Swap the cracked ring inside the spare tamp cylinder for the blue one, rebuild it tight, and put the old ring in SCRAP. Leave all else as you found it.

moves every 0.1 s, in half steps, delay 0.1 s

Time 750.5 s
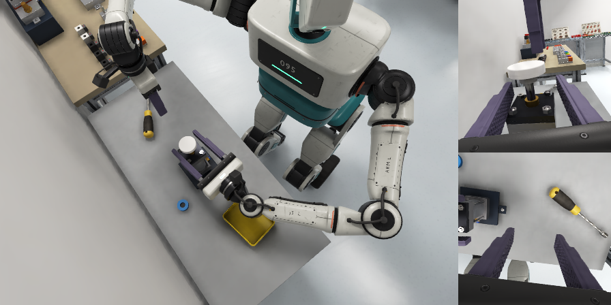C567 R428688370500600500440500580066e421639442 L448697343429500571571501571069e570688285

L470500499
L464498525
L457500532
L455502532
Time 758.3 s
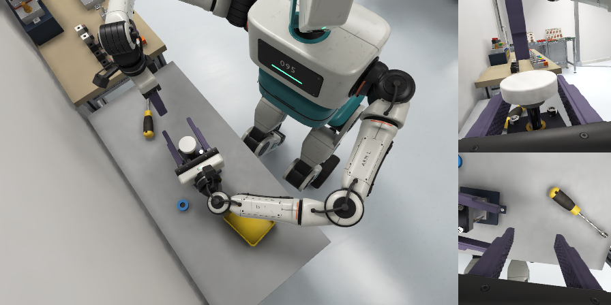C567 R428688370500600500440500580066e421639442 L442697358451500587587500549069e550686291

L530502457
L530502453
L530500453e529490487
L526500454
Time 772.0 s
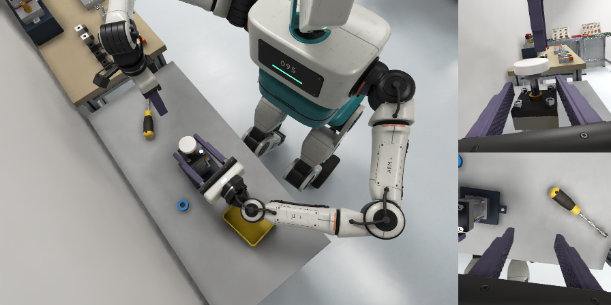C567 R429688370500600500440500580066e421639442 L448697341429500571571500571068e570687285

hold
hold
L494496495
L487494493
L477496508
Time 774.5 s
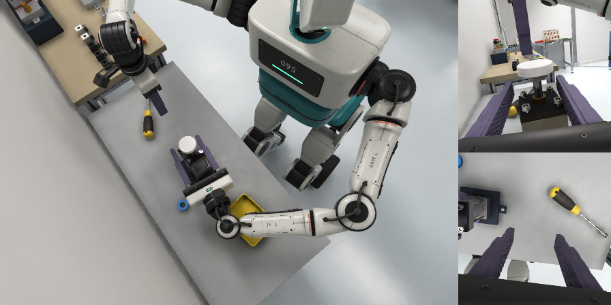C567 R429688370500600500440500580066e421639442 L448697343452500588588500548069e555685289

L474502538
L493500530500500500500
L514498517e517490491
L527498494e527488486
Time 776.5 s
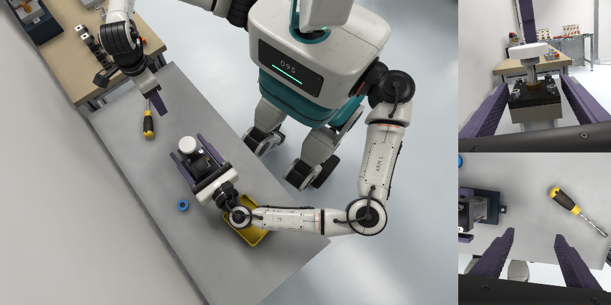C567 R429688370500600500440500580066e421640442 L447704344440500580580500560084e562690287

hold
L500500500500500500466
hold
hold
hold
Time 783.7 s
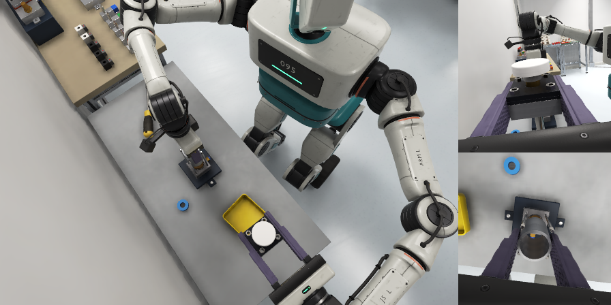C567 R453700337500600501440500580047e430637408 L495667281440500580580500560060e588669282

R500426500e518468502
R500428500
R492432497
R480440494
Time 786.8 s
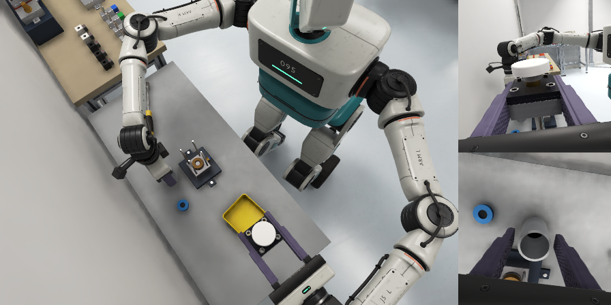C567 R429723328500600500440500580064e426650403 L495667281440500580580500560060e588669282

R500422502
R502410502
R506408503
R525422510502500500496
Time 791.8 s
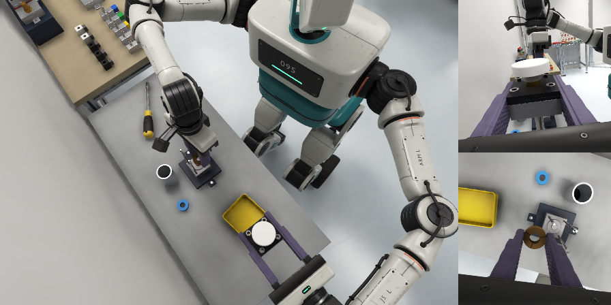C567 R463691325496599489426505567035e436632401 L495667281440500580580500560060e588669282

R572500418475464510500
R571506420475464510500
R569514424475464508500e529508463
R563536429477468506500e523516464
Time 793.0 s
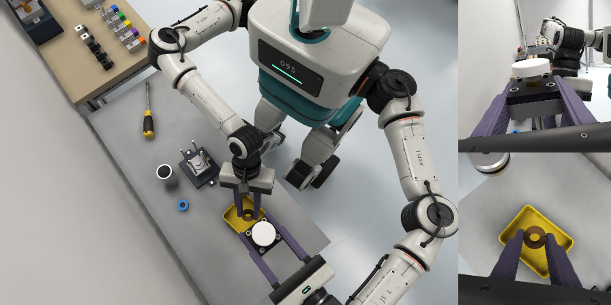C567 R493715293498590457403508521035e447644381 L495667281440500580580500560060e588669282

hold
R498516500
R498534502
R500554502
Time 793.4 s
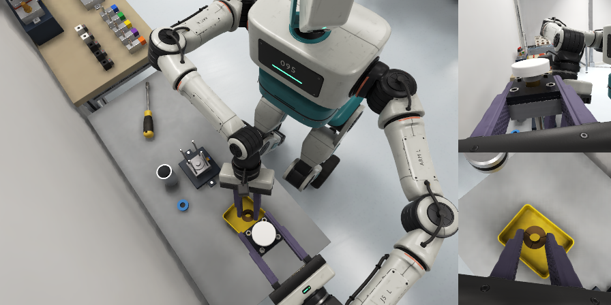C567 R492718293498590457403508521035e447645381 L495667281440500580580500560060e588669282

R500564502
R500560502
R500546500
R502532500
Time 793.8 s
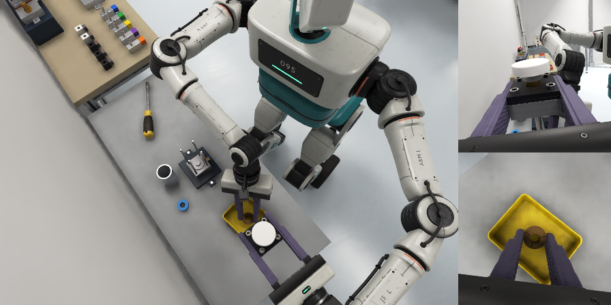C567 R492732294498590457403508521035e447652379 L495667281440500580580500560060e588669282

R500520502
R500510502
hold
hold
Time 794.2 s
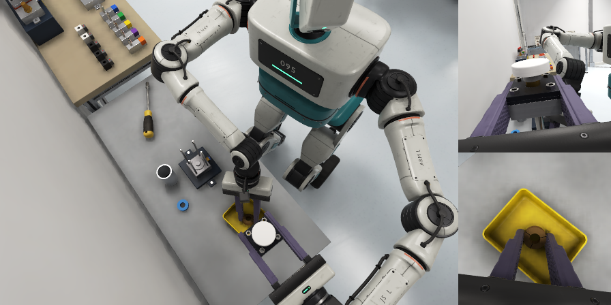C567 R492734294498590457403508521035e447653378 L495667281440500580580500560060e588669282

R500500500500500500513
hold
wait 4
R500496500
R502480500
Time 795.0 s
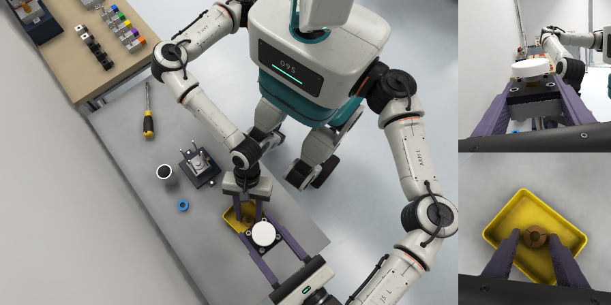C567 R492735294498590457403508521048e447653378 L495667281440500580580500560060e588669282

R500460500
R494440503500502500500
R484430505504506498500e499460516
R459444510510514497500
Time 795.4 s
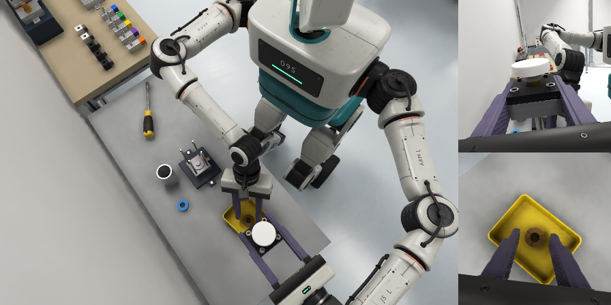C567 R491725294498590457403508522048e446647381 L495667281440500580580500560060e588669282

R432466516517526493503
R414486520521532492500
R405498524521534492505
R405502524523536492500
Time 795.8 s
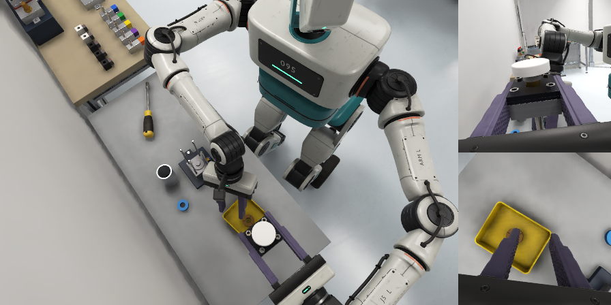C567 R476718297495595470410509542053e443646384 L495667281440500580580500560060e588669282

R404502523523538492500
R405502524523536492500
R407502524523536492503
R416502523521534492500
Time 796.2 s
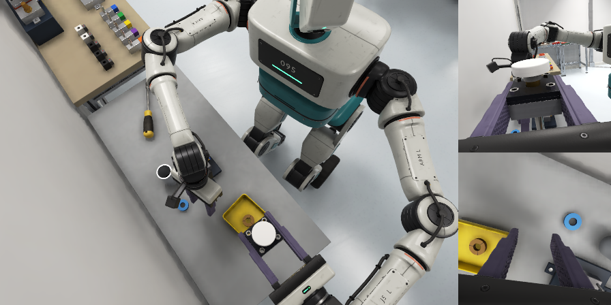C567 R457719302496599485423506564053e441649384 L495667281440500580580500560060e588669282

R426504519517528493500
R451512514512520497500
R475520506506510499500
R492516501
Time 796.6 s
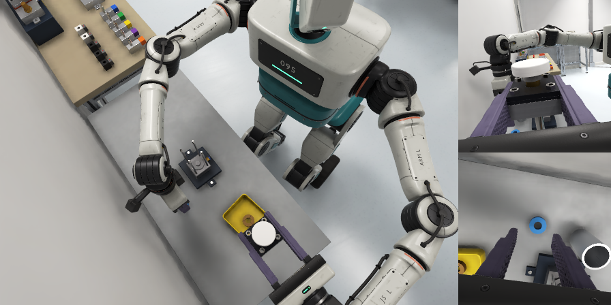C567 R442720306500600499439501579056e443653382 L495667281440500580580500560060e588669282

hold
hold
hold
R500518500500500502497
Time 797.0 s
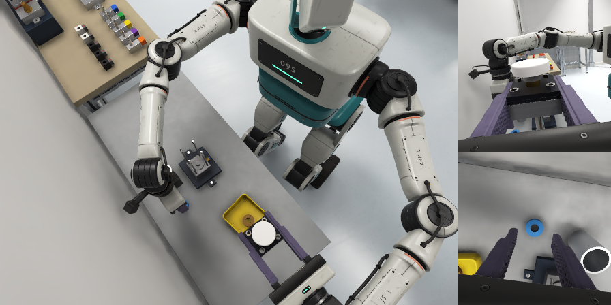C567 R441722306500600500440500580056e443654381 L495667281440500580580500560060e588669282

R502538500500500500497
R502556500
R500558500
R500548502
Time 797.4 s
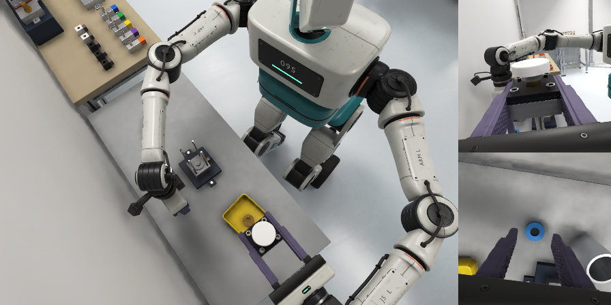C567 R441731306500600500440500580053e442659381 L495667281440500580580500560060e588669282

R500532500
R500516500
hold
hold
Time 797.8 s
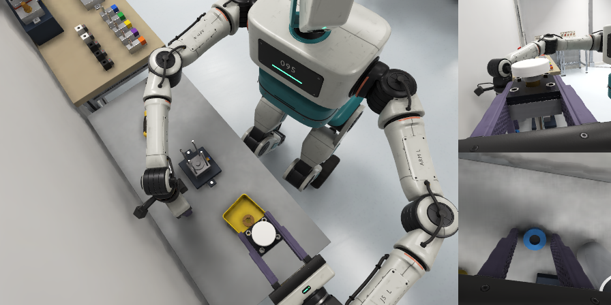C567 R441737306500600500440500580053e442662381 L495667281440500580580500560060e588669282

R502500500500500500476
hold
hold
hold
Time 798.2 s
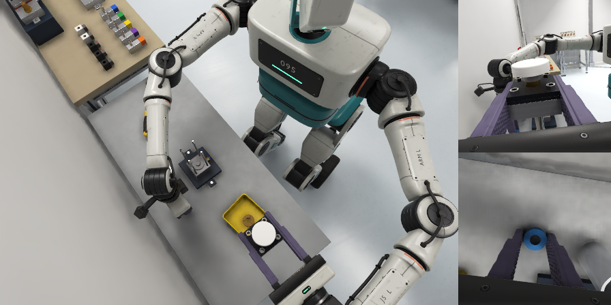C567 R441737306500600500440500580035e442662381 L495667281440500580580500560060e588669282

hold
hold
R500478502500500500493
R500454502500500500504
R500430500
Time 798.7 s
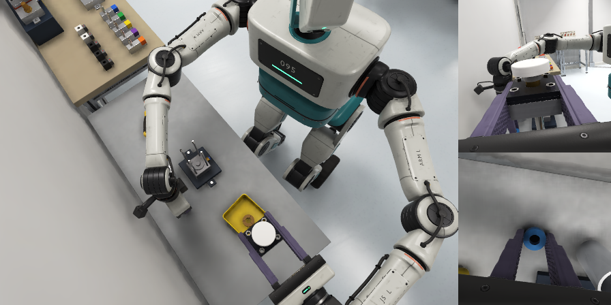C567 R441734306500600500440500580035e442661381 L495667281440500580580500560060e588669282

R500416500
R500408500
R502408500
R502408502
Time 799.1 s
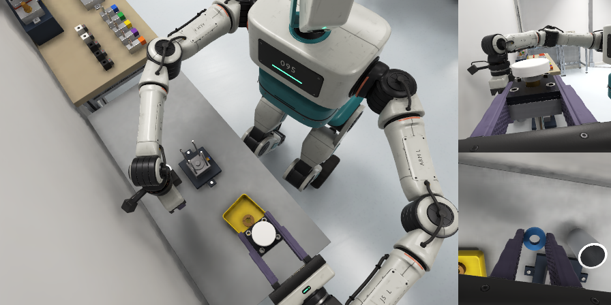C567 R441716306500600500440500580035e443653381 L495667281440500580580500560060e588669282

R503414506
R512434527e496454524
R520456550e469454549
R530476573e447466574
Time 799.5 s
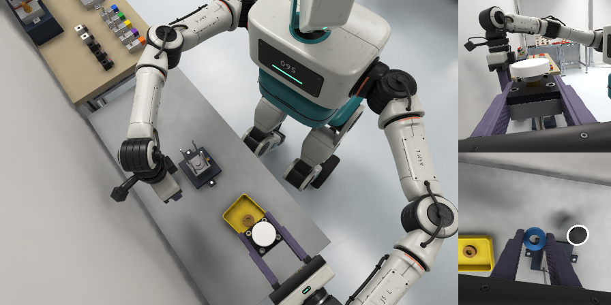C567 R443700310499600500439500580035e446644383 L495667281440500580580500560060e588669282

R536488588e444472581
R538492594
R538492590502502498500
R532496571
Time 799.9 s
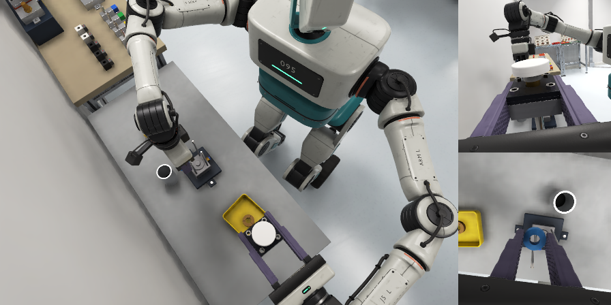C567 R450696328499600499440500580035e434637400 L495667281440500580580500560060e588669282

R520498550
R510500525
hold
R502500502
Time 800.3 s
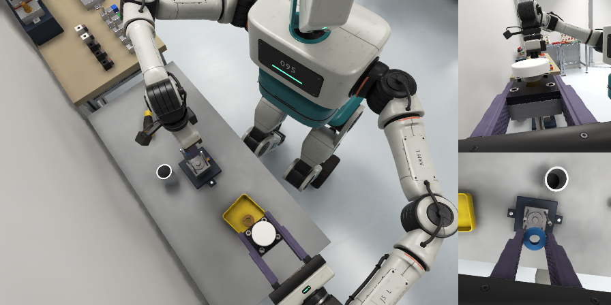C567 R454696337500600500440500580035e430635408 L495667281440500580580500560060e588669282

hold
R500502500
R498516500
R498536502
R498556502
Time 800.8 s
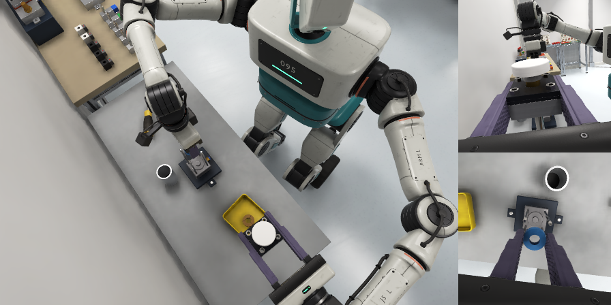C567 R453699337500600500440500580035e429637408 L495667281440500580580500560060e588669282

R500570502
R500578500e488526497
R500576500
R500566500
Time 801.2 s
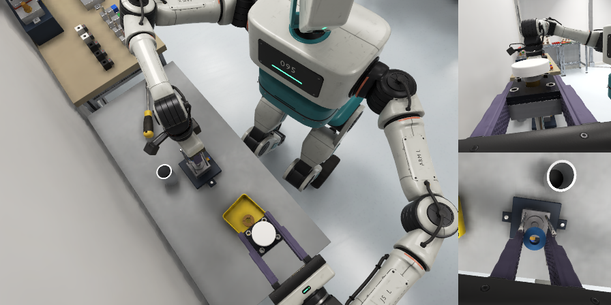C567 R453714337500600501440499580035e427643407 L495667281440500580580500560060e588669282

R500554500
R500536500
R500524502
R500518502
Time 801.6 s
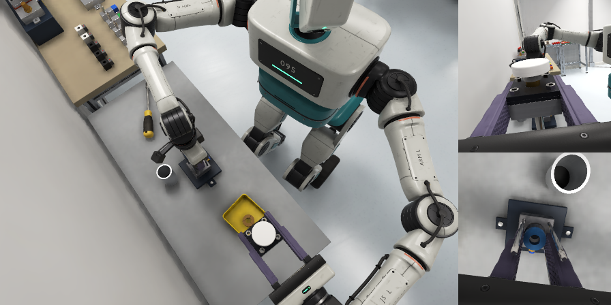C567 R453724337500600500440500580035e426647406 L495667281440500580580500560060e588669282

R500516500
R500510500
hold
hold
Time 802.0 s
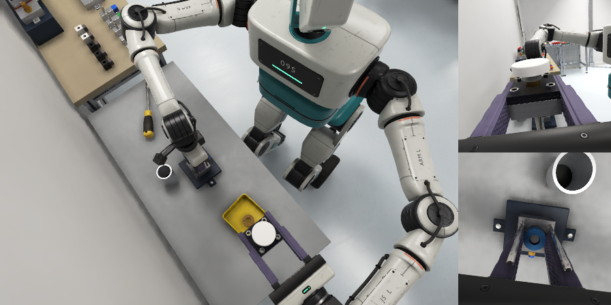C567 R453727337500600500440500580035e426648406 L495667281440500580580500560060e588669282

R500502500500500502515
hold
R500502500500500500500
hold
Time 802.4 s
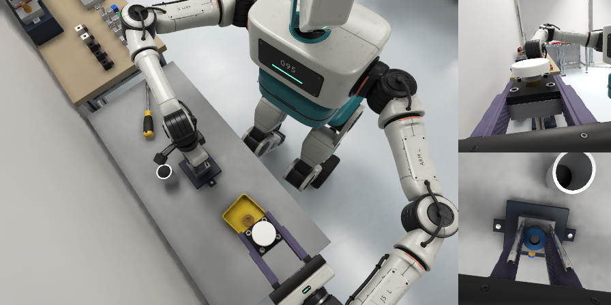C567 R453728337499600500440499580045e426648406 L495667281440500580580500560060e588669282

hold
hold
R502486502
R502466502
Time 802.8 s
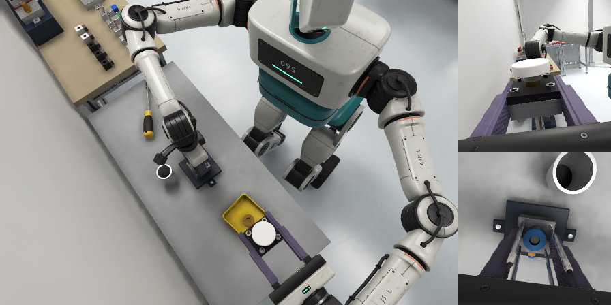C567 R453728337499600500440499580050e426648406 L495667281440500580580500560060e588669282

R500440500
R500420500e511462509
R500406500e515456509
R500402502e518458506
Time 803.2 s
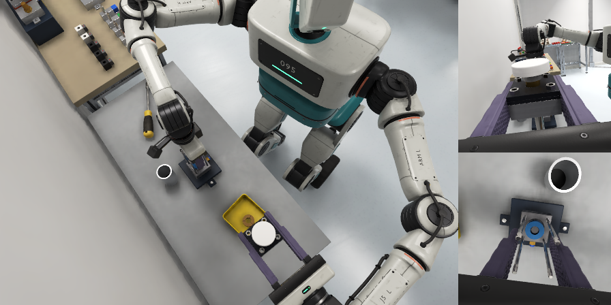C567 R453713337499600500440500580050e427643407 L495667281440500580580500560060e588669282

R498408500
R490418497
R469438489500500500509
R438466478
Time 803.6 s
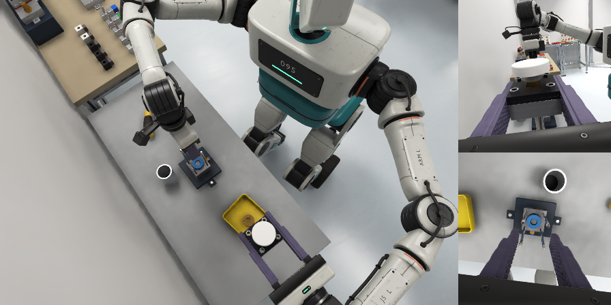C567 R451694336499600500440500580050e430635408 L495667281440500580580500560060e588669282

R418496471500500500516
R411518468
R424544473
R449572481e489534489
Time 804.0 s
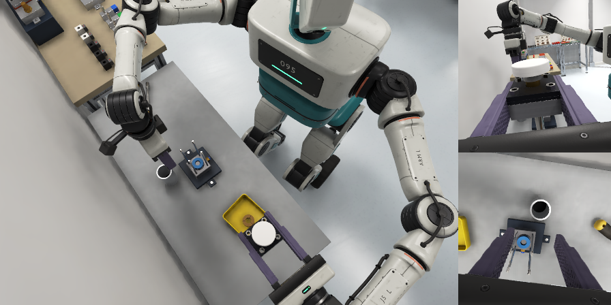C567 R434694330500600500440500580066e431638405 L495667281440500580580500560060e588669282

R473580490e488530497
R490566497
R498542500498498502503
R500516500
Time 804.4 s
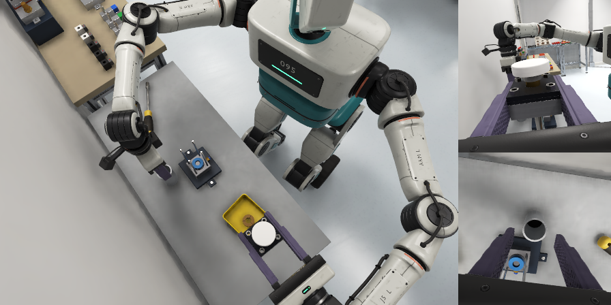C567 R429709328500600500440500580066e428644403 L495667281440500580580500560060e588669282

R500502500500500500500
hold
hold
hold
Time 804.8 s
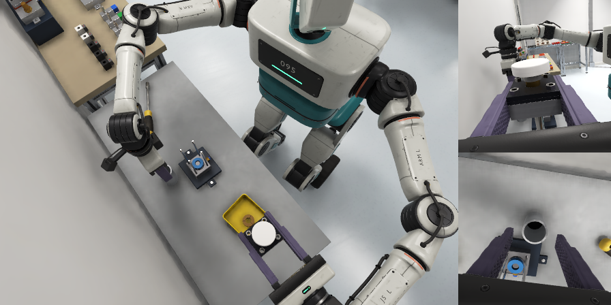C567 R429710328500600500440500580069e428645403 L495667281440500580580500560060e588669282

hold
R502518502
R502538502
R500554500500500500497
R500560500
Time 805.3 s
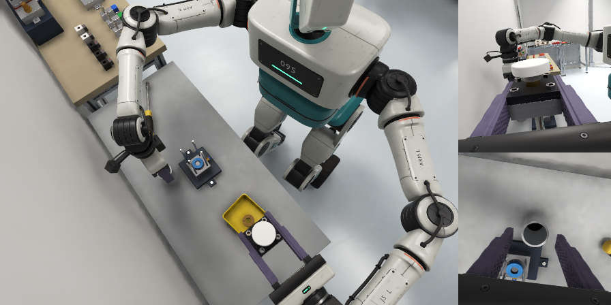C567 R429717328500600500440500580069e427649403 L495667281440500580580500560060e588669282

R500548500
R500532500
R500516502
hold
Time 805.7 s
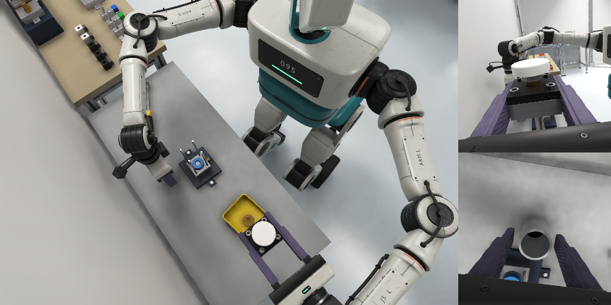C567 R429725328500600500440500580066e426652403 L495667281440500580580500560060e588669282

hold
R502498500500500500473
hold
hold
hold
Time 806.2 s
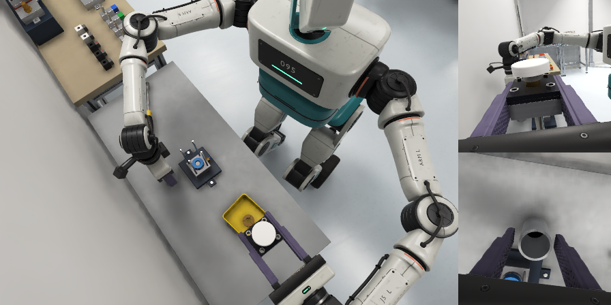C567 R429725328500600500440500580048e426652403 L495667281440500580580500560060e588669282

hold
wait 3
R500478500
R500454500
R500428500
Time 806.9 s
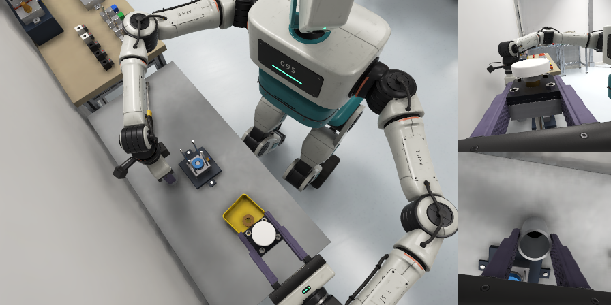C567 R429722328500600500440500580047e426650403 L495667281440500580580500560060e588669282

R500414502e514458501
R500406502e518454500
R500404500
R504406502
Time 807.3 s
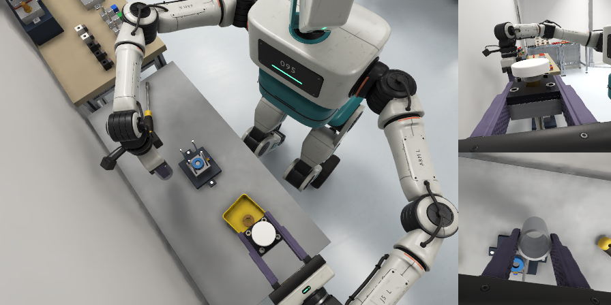C567 R429706328500600500440500580047e429643404 L495667281440500580580500560060e588669282

R514410505
R539428516
R566448524
R582472531
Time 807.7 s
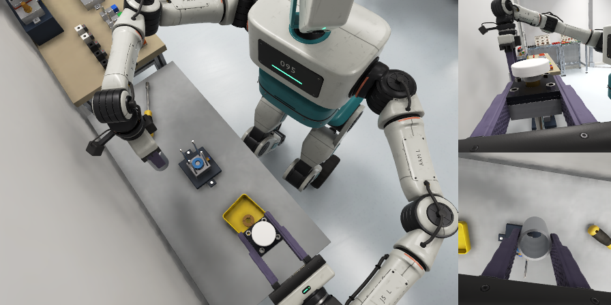C567 R433687330500600500440500580047e433636403 L495667281440500580580500560060e588669282

R585490532e502478522
R570500526e503482516
R551500519
R527500510
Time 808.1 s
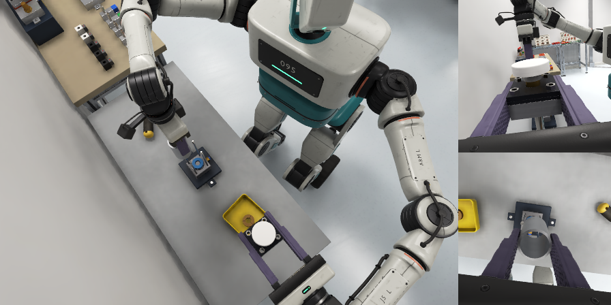C567 R450684336499600500440500580047e433631408 L495667281440500580580500560060e588669282

R508500505500502498500
hold
hold
R500514500
